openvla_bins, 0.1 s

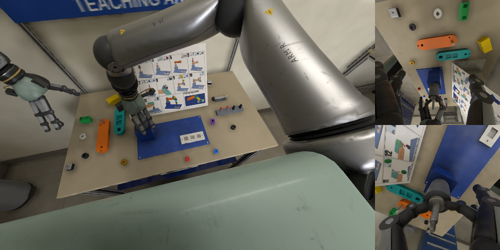R -218 -34 583, -13 47 87, 68 68 -27, 26, tips 0 -24 129, 23 78 145, 0 20 131, -23 77 145. L -473 -71 520, 27 48 84, -1 -87 50, 126, tips 0 75 145, 23 -102 130, 0 -74 146, -23 -99 132. Base. Camera 1486, 0 -51 -86

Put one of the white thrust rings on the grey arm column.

128 128 128 128 128 128 22 128 126 129 128 128 128 128 131 129 128 128 128 128 128 128 128 128 128 255 128 126 129 128 127 127 128 131 128 128 128 128 128 128 128
